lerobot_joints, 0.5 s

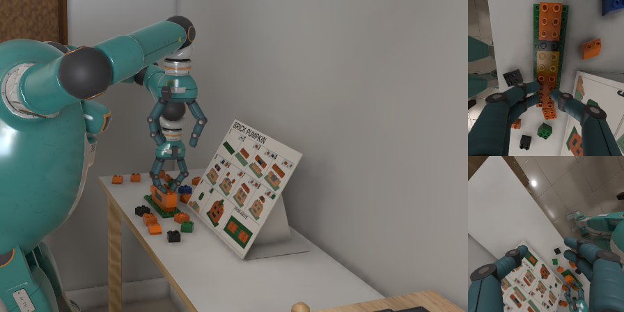R joints 85 96 -49 126 113 -98 -103, 336 -307 326, 1 1 -100, -92 39 -1, 56, tips 0 -37 146, 12 36 147, -12 36 147. L joints 82 52 -81 117 -101 78 96, 365 112 77, -4 -1 -100, 98 22 -4, 15, tips 0 15 143, 12 -18 145, -12 -17 145. Torso joints 470. Base. Camera 162 -1742 681, 20 94 -26, 98 -20 4
{"right_j1.pos": 84.7, "right_j2.pos": 96.0, "right_j3.pos": -48.8, "right_j4.pos": 126.0, "right_j5.pos": 113.1, "right_j6.pos": -97.9, "right_j7.pos": -102.6, "right_grip.pos": 45, "right_thumb_x.pos": 0.0, "right_thumb_y.pos": -37.2, "right_thumb_z.pos": 145.5, "right_index_x.pos": 11.5, "right_index_y.pos": 36.1, "right_index_z.pos": 146.6, "right_middle_x.pos": -11.5, "right_middle_y.pos": 36.1, "right_middle_z.pos": 146.7, "left_j1.pos": 81.8, "left_j2.pos": 51.7, "left_j3.pos": -80.9, "left_j4.pos": 117.2, "left_j5.pos": -100.9, "left_j6.pos": 78.4, "left_j7.pos": 96.2, "left_grip.pos": 12, "left_thumb_x.pos": 0.0, "left_thumb_y.pos": 14.7, "left_thumb_z.pos": 143.3, "left_index_x.pos": 11.5, "left_index_y.pos": -17.5, "left_index_z.pos": 145.3, "left_middle_x.pos": -11.5, "left_middle_y.pos": -17.5, "left_middle_z.pos": 145.2, "t1.pos": 470.4, "forward.pos": 0.0, "left.pos": 0.0, "turn_left.pos": 0.0}

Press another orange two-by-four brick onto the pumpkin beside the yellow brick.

{"right_j1.pos": 85.1, "right_j2.pos": 96.1, "right_j3.pos": -48.6, "right_j4.pos": 125.9, "right_j5.pos": 113.3, "right_j6.pos": -98.2, "right_j7.pos": -102.6, "right_grip.pos": 45, "right_thumb_x.pos": 0.0, "right_thumb_y.pos": -37.5, "right_thumb_z.pos": 145.6, "right_index_x.pos": 11.5, "right_index_y.pos": 36.2, "right_index_z.pos": 146.5, "right_middle_x.pos": -11.5, "right_middle_y.pos": 36.4, "right_middle_z.pos": 147.2, "left_j1.pos": 80.2, "left_j2.pos": 50.7, "left_j3.pos": -79.8, "left_j4.pos": 109.3, "left_j5.pos": -92.0, "left_j6.pos": 78.2, "left_j7.pos": 87.3, "left_grip.pos": 0, "left_thumb_x.pos": 0.0, "left_thumb_y.pos": 11.7, "left_thumb_z.pos": 143.3, "left_index_x.pos": 11.5, "left_index_y.pos": -12.5, "left_index_z.pos": 145.3, "left_middle_x.pos": -11.5, "left_middle_y.pos": -12.2, "left_middle_z.pos": 144.8, "t1.pos": 468.9, "forward.pos": 0.2, "left.pos": -0.1, "turn_left.pos": 0.0}
